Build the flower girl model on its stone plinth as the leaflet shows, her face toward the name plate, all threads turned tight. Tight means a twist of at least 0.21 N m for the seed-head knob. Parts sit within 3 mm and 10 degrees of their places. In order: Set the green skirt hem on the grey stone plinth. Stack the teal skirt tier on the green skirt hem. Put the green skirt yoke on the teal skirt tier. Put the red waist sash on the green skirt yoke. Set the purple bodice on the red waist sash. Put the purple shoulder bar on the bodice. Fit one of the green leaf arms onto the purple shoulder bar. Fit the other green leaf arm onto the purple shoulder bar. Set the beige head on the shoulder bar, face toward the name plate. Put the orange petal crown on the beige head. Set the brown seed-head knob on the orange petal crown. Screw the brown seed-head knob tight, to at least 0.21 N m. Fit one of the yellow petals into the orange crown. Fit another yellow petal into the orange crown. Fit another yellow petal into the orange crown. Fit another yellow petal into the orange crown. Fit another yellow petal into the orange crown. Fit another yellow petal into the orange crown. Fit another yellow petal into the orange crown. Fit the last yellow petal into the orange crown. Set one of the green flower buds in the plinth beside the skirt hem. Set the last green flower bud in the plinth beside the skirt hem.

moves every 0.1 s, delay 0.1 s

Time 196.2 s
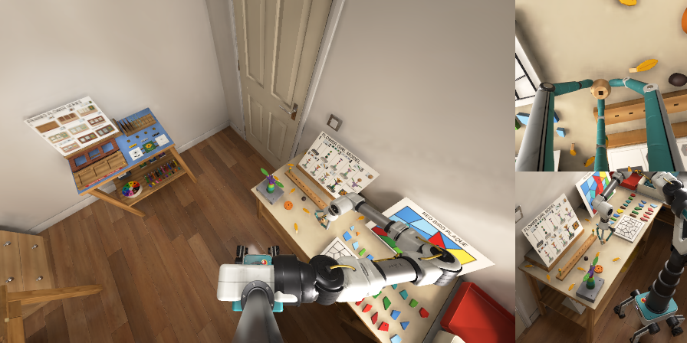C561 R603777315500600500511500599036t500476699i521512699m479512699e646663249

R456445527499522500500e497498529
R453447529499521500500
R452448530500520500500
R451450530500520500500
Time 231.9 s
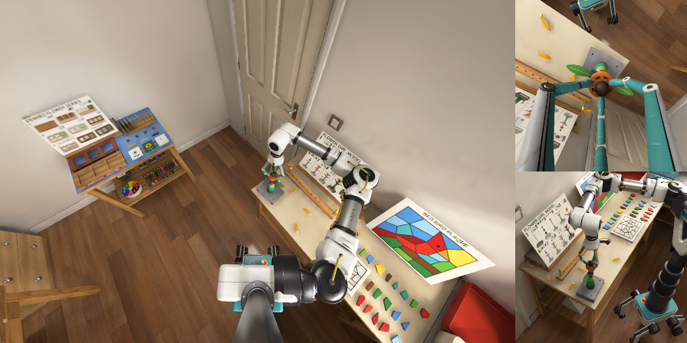C561 R526719366500600500436500577036t500476699i521512699m479513700e601652321

R497498500501523500500m504497500
R498499499500544500500t500504500i496498500m504498500
R498499499500559500500t500500501i499500500m501500500
R498499499500565500500t500503499i494497498m505497498
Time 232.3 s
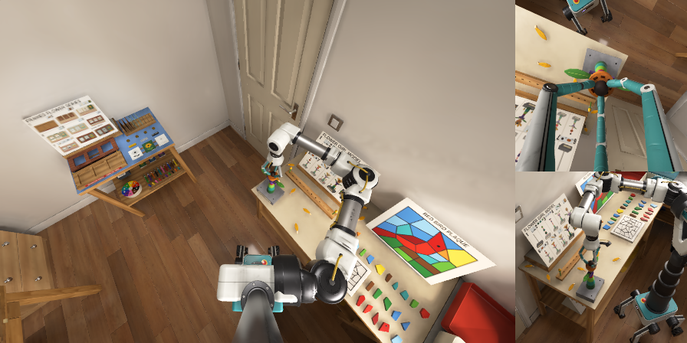C561 R525719366500600501456500590027t500480699i517510700m483510700e601652321

R499499499500566500500t500506498i491495497m509495497
R499499499500567500500e500497500
R499498498500567500500t500506498m508493497
R499498498500567500500i491496497m507492497
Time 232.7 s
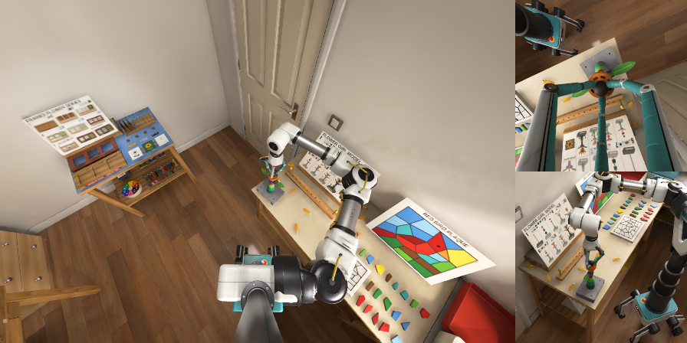C561 R525719366501600500534500594024t500481699i516509699m485511699e601652321

R499498498500566500500
R499498498500566500500t500505499
R499498498500567500500
R498498498500567500500
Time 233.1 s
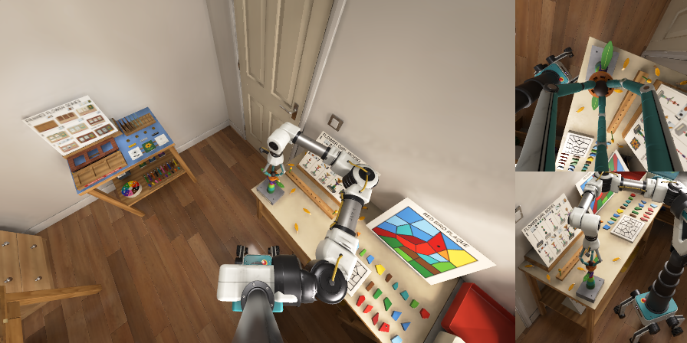C561 R525719366500600499592500539024t500481699i516509699m485511699e601651321

R498498498500567500500e503498498
R498499499500566500500m506491497
R498499499500566500500
R498499499500567500500
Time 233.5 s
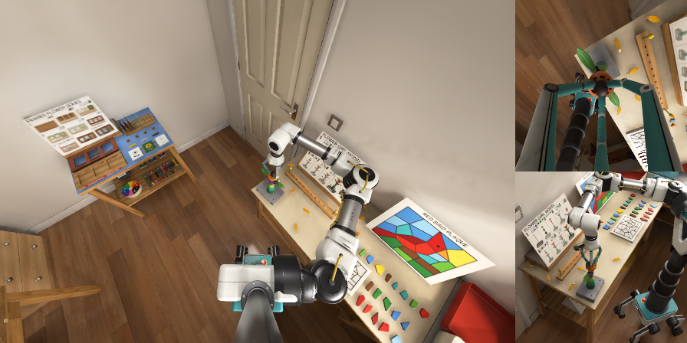C561 R525720366500600499591500459024t500481699i516509699m485510699e601651321

R498498499500567500500
R498498499500567500500e502498499
R498498499500567500500
R498498499500567500500
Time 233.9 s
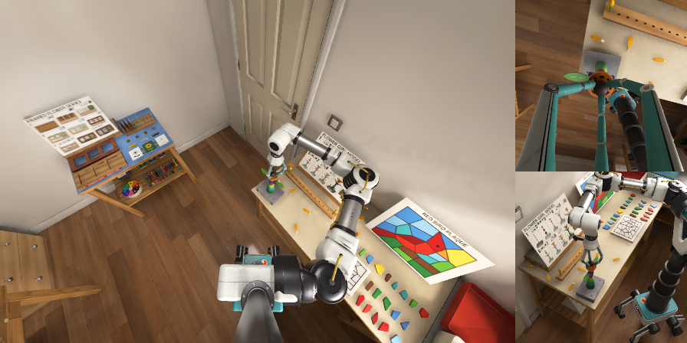C561 R525720366499600500532500405024t500481699i516509699m485510699e601651321

R498498499500566500500
R498498499500566500500
R499498499500567500500
R499498500500567500500e501495498
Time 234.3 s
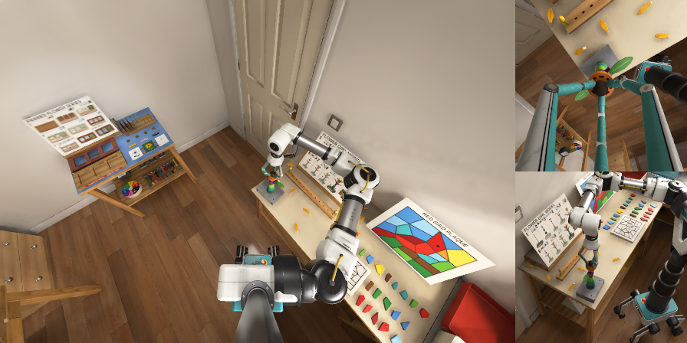C561 R525720366499600500452500412024t500481699i516508699m485510699e601650321

R499498500500567500500
R499498500500567500500
R499499499500567500500
R499499499500563500500
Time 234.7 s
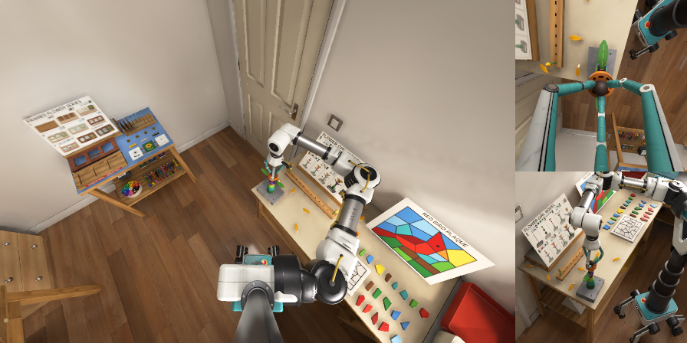C561 R525720366499600501403500476024t500481699i516509699m485510699e602649321

R499498499500544500500
hold
hold
Rt500506498i493496498
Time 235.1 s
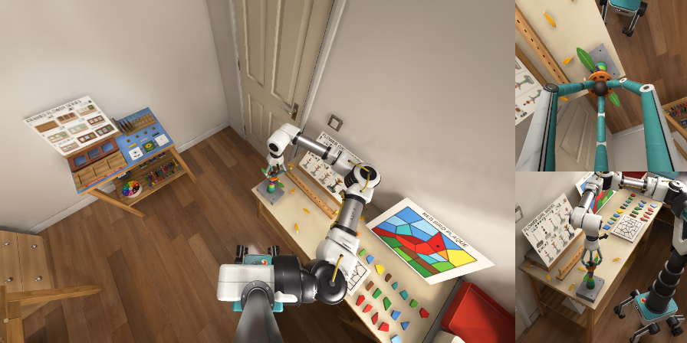C561 R525720366500600501406500533024t500481699i516509699m484510699e602649321

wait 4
R500498498
hold
hold
Rt500503499i496497499m503496499
Rt500499500i500499500m501500500
Ri501500500m499500500
R500498499t500498500i501501500m499500500
Rt500498500i502501500m498500500
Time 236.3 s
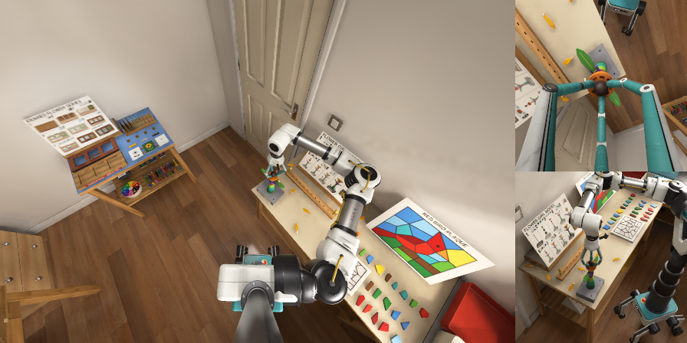C561 R525720366500600501406500534028t500480699i517510699m483511700e602649320

Rt500497500i502501500m498501500
Ri502501499m498501499
Rm498501499
Ri502501500m498500500
Rt500499501
hold
Rt500499500
R498499499500487500500
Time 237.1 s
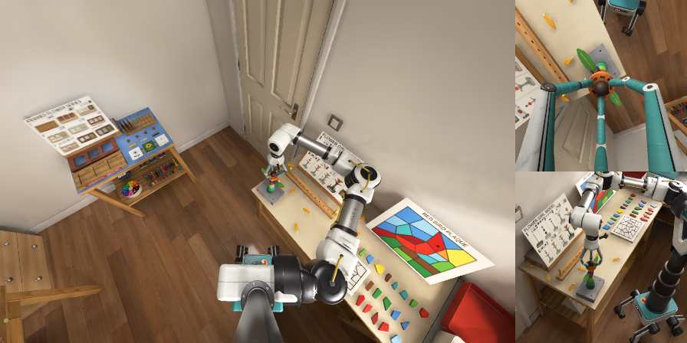C561 R525720366500600501406500534036t500476700i521512699m479512699e602649321

R498499499500464500500
R499499499500443500500e501500499
R499499499500432499500
R499498499500429500500
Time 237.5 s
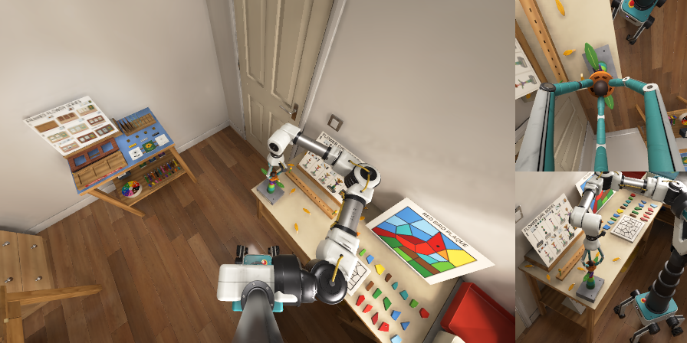C561 R525720366499600501400499499036t500475699i521512699m479512699e602649320

R499498499500428500500
R499499499500428500500
R499499499501428500500
R499499499501429500500
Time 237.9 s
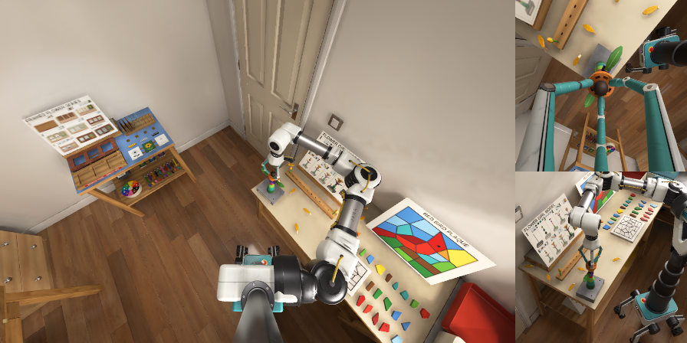C561 R525719366499600500438499422036t500475699i521512699m479512699e602649320

R499499498501429500500e502502499
R499499498500428500500
R499499499500428500500
R499499499500428500500
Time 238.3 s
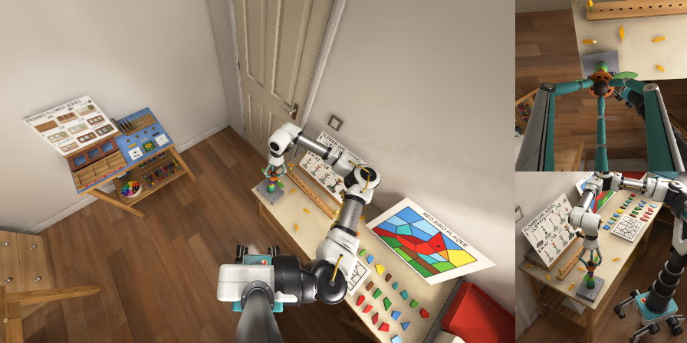C561 R525720366499600500521500402036t500475699i521512699m479512699e602650321

R499499499500428500500
R498498499501428500500
R498499499501429500500e500499500
R498499499500429500500
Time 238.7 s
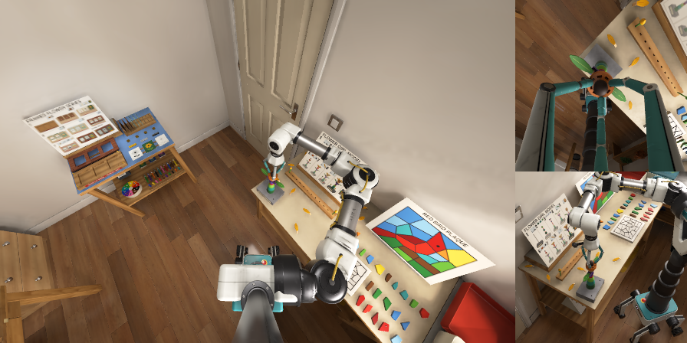C561 R525720366500600499589500454036t500475699i521512699m479512699e601652321

R499499499500428500500
R499499498500428500500
R499499499500428500500
R499499499500428500500
